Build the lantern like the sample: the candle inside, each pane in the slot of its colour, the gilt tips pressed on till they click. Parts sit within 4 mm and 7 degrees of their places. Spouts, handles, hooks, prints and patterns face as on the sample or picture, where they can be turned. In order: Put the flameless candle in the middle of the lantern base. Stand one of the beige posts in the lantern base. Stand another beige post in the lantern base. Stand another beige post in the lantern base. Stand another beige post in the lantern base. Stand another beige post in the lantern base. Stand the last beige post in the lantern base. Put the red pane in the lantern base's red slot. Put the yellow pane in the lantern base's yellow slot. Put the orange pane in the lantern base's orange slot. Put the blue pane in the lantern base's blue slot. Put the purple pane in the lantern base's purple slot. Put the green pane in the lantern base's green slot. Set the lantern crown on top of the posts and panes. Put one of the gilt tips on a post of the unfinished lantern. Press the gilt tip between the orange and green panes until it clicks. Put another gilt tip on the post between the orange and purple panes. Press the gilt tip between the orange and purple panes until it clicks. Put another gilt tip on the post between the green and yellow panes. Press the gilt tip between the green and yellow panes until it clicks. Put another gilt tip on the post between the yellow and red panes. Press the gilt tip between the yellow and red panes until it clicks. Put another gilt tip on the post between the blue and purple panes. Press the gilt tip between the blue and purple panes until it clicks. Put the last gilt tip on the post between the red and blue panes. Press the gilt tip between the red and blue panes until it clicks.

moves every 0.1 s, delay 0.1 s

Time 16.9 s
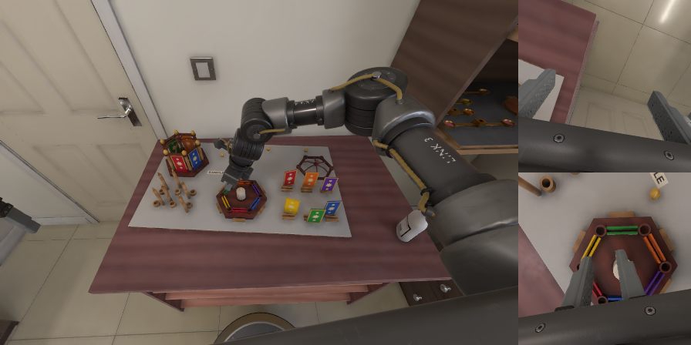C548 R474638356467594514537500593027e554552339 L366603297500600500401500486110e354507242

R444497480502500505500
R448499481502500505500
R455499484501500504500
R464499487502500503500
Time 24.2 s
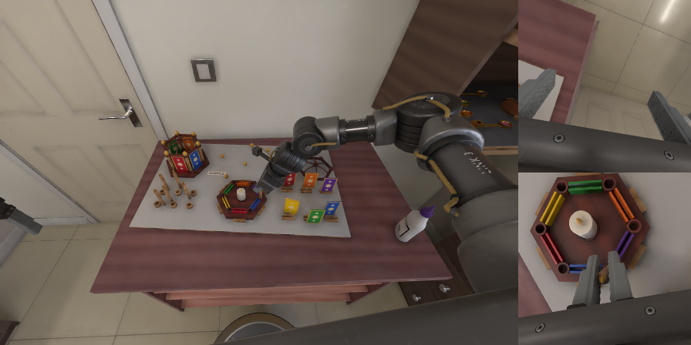C548 R499648360457589517537500593011e585562338 L366604297500600500401500486110e354508243

hold
hold
hold
hold
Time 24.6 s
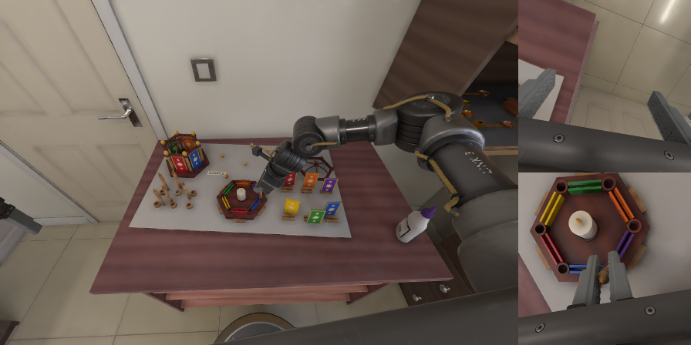C548 R499647359457589517537500593011e585562337 L367604297500600500401500486110e354508242

R500500500500500499515
R501500500
hold
R501500499
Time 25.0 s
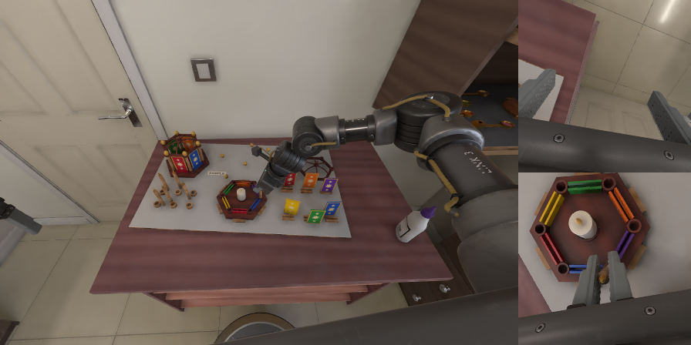C548 R499647359458589517537500593016e585562337 L367604297500600500401500486110e354508242

hold
R500497500
R500492500
R498482500
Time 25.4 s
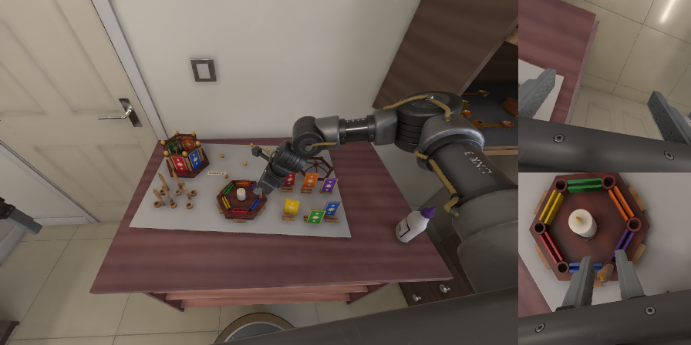C548 R499647359458589517537500593026e585562337 L366604297500600500401500486110e354508243

R495473500
R485470500
R472474499
R458484499
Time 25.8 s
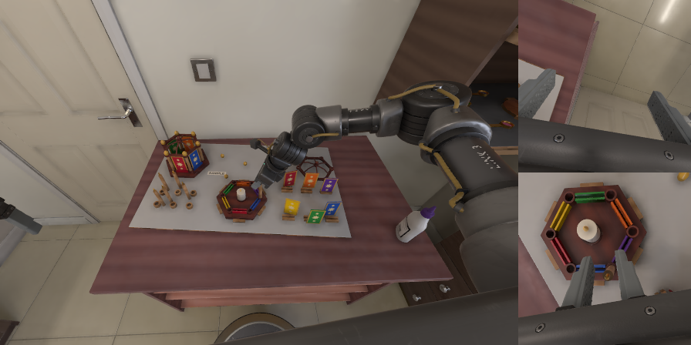C548 R497639359458589517537499593026e584556338 L366604297500600500401500486110e354508243

R447493500
R440500500
R438502500
R439503499e438502496
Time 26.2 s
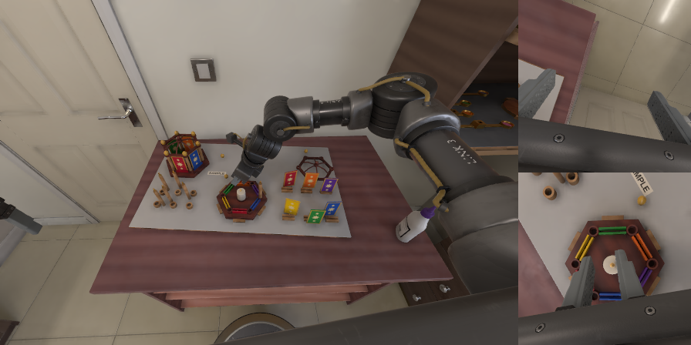C548 R479635359458589517537500593026e566554340 L367604297500600500401500486110e354508242

R440503499
R443502499
R446502499
R454502499
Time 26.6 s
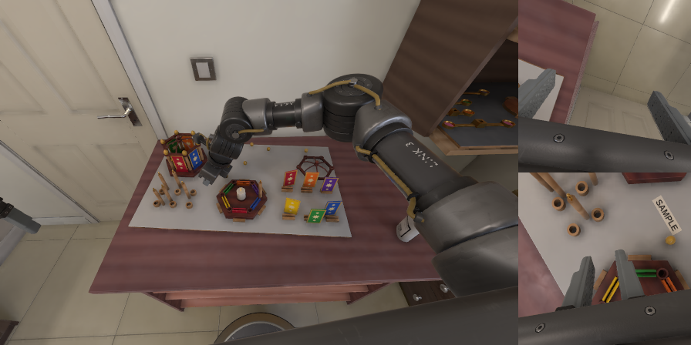C548 R455635359458589517537500593026e542555337 L367603297500600500401500486110e354508242

R463502500
R475501500
R484501500
R492500500
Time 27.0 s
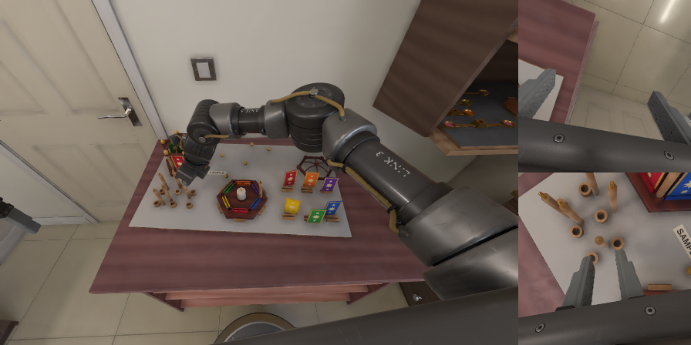C548 R440636359458589517537500593026e527556332 L367603297500600500401500486110e354508242

hold
hold
R498504501
R495510503
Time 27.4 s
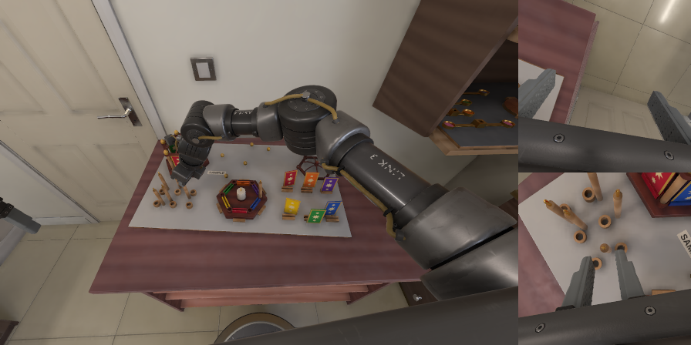C548 R438636359458589517537500593026e524557331 L367603297500600500401500486110e354508242

R491520504
R488527505
R487528505
R489523504
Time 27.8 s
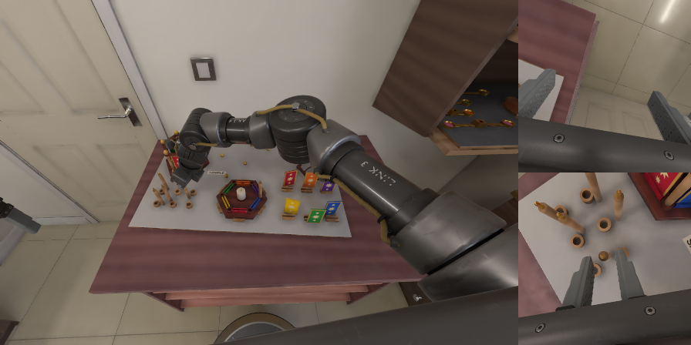C548 R435642360458589517537500593026e519562328 L367603297500600500401500486110e354508242

R492516503
R495510502
R498505501
hold
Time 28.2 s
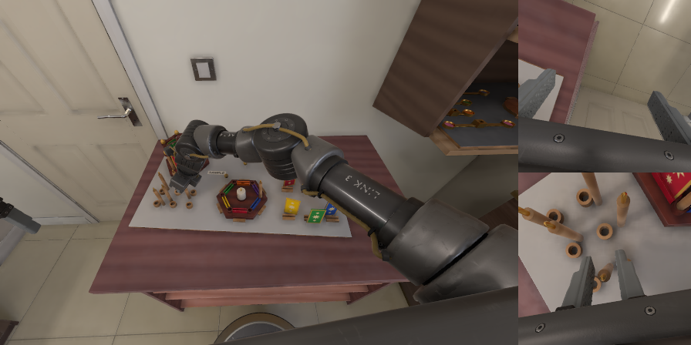C548 R431650362458589517537500593026e513567323 L367603297500600500401500486110e354508242

hold
R501500501500500500474
hold
hold
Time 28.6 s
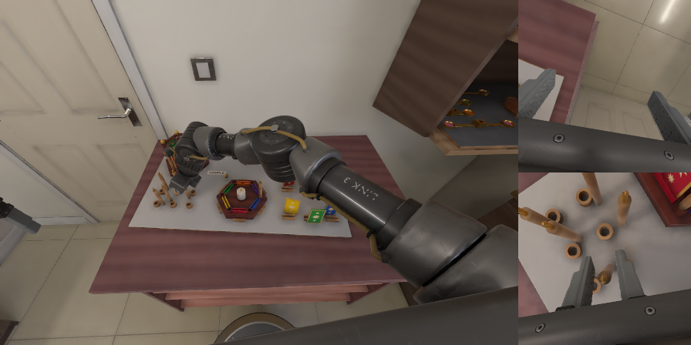C548 R431650362458589517537500593025e512568323 L367603297500600500401500486110e354508242

hold
R500499500
R500494499
R500488500
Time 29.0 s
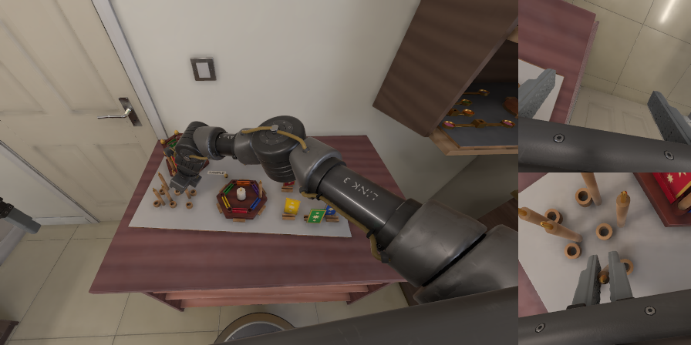C548 R431650362458589517537500593011e512568323 L367603297500600500401500486110e354508242

R502477500
R505469501
R515465503
R528470506
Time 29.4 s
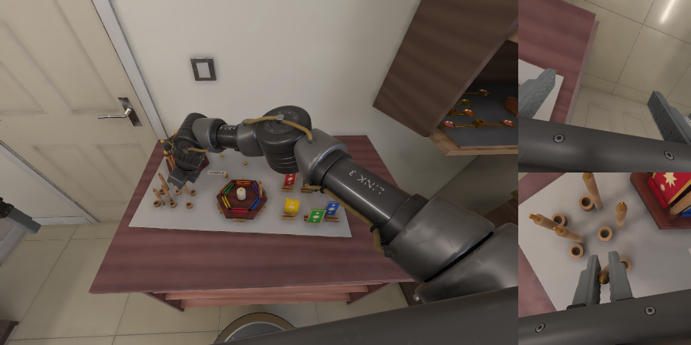C548 R432643362458589517537499593011e515562325 L367603297500600500401500486110e354508242

R543480509
R555490512
R561499514
R562506514
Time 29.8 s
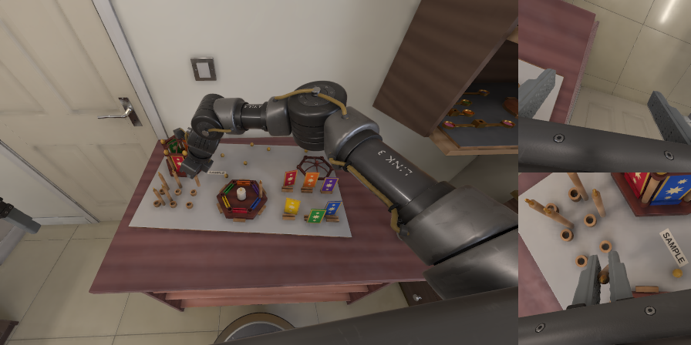C548 R446634365458589518537499593011e532555334 L367603297500600500401500486110e354508242

R561510513
R560512513
R558512513
R554511512
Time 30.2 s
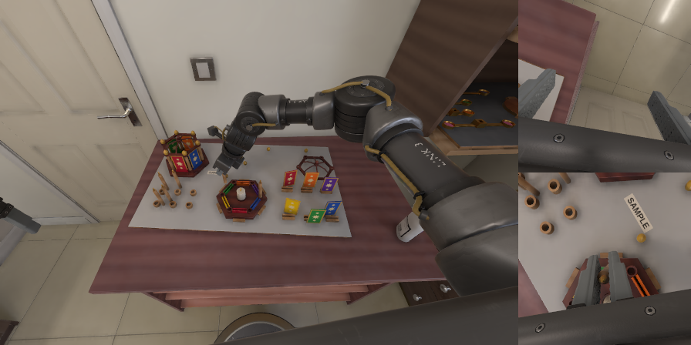C548 R469637370458589517537499593011e554556339 L367603297500600500401500486110e354508242

R544508510
R535507508
R523505505e518499499
R514503503
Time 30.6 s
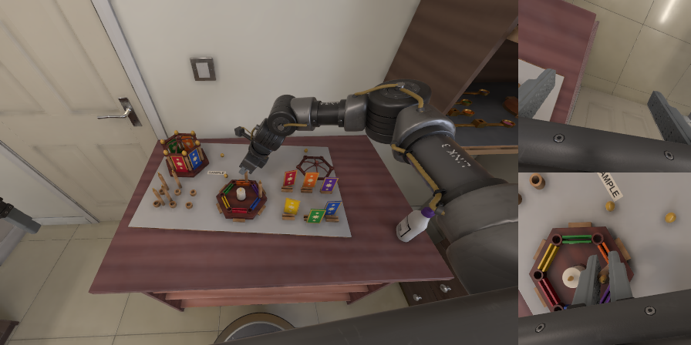C548 R487640374458589517537500593011e570558340 L366603297500600500401500486110e354508242

R507501501
hold
R500500500
hold
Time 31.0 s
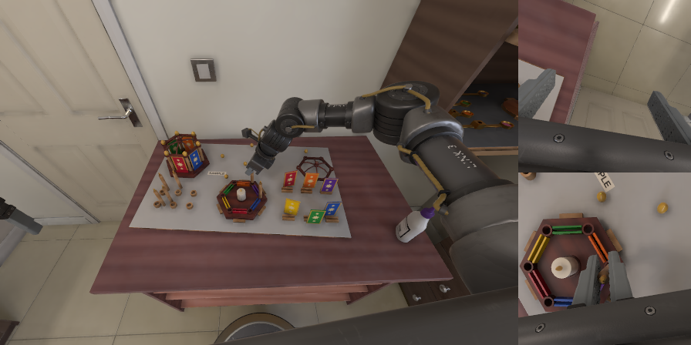C548 R491642375458589517537500593011e573558339 L367604297500600500401500486110e354508243

hold
R500501500
R500502500
R500504500
R500505500
R500506500
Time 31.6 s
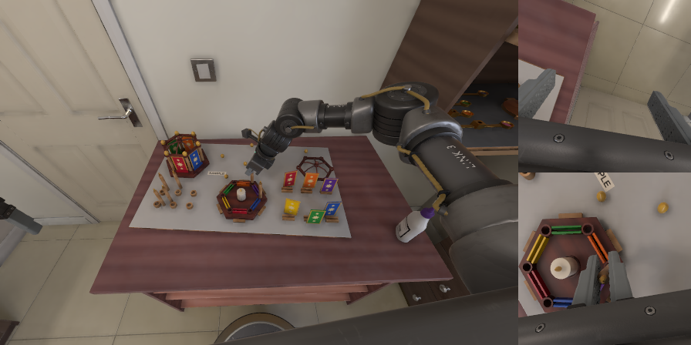C548 R491643375458589517537500593011e573559339 L367604297500600500401500486110e354508243

R500505500
R500505500
R500506500
R500508500
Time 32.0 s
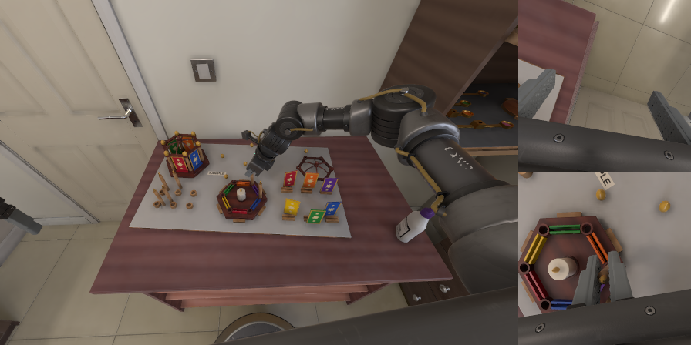C548 R491645375458589517537500593011e573560339 L367604297500600500401500486110e354508243

R501508500
R501509500
R501510500
R501511500
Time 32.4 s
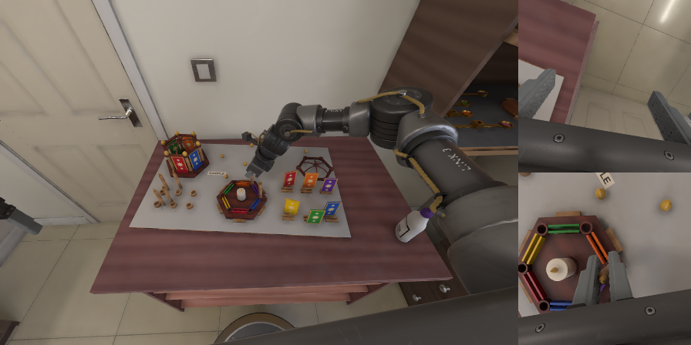C548 R491646376458589517537500593011e572561340 L366604297500600500401500486110e354508243

R500511500
R500512500
R501513500
R501514500
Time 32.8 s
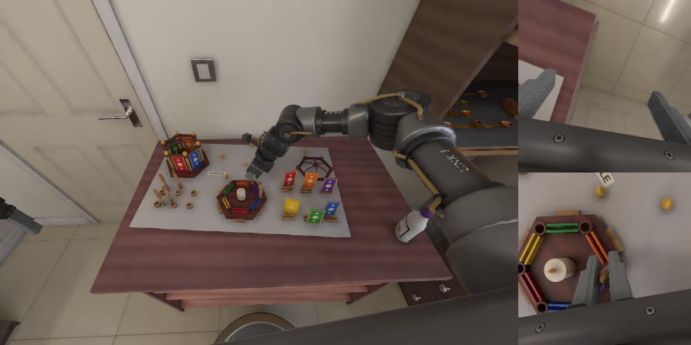C548 R491647376458589517537499593011e572562340 L366604297500600500401500486110e354508243

R501514500499500500500
R500501501
hold
hold
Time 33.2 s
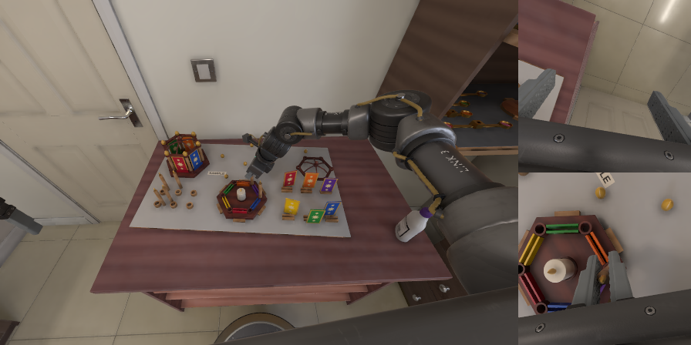C548 R491648376457589518537500593011e573562340 L367604297500600500401500486110e354508243

hold
hold
hold
R501500500
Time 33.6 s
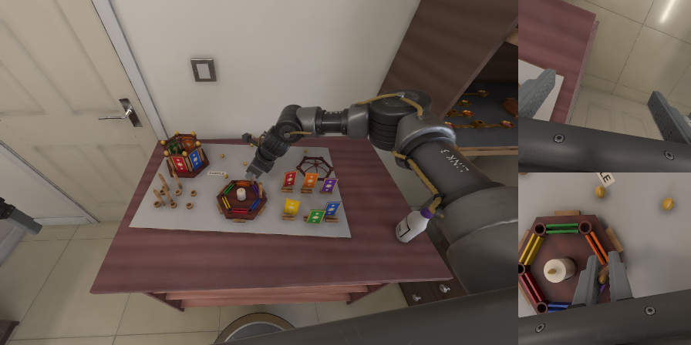C548 R491648376458589517537500593011e572562339 L367604297500600500401500486110e354508243

L499500499
L497500497501501500500
L495500494502502500500
L493500492502504499500
